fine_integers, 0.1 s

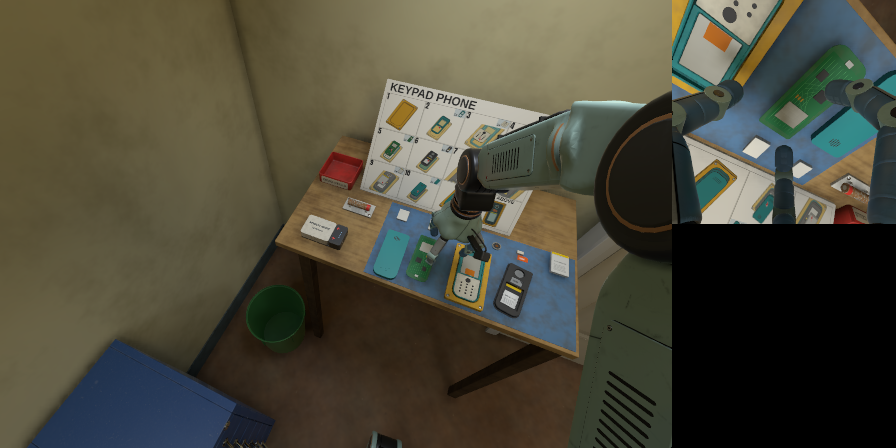R 480 133 68, 1 0 -100, -10 100 0, 74, tips 0 -45 147, 39 22 146, -39 22 146. Base. Camera 41 235 693, 54 20 -82, 35 -94 0
48041,13257,6832,-1503,31288,7,7357,0,-4483,14653,3878,2237,14646,-3876,2238,14633,0,0,0

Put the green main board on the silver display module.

47673,16316,6847,835,31319,57,7363,0,-4503,14654,3857,2212,14636,-3875,2290,14619,5,-4,0
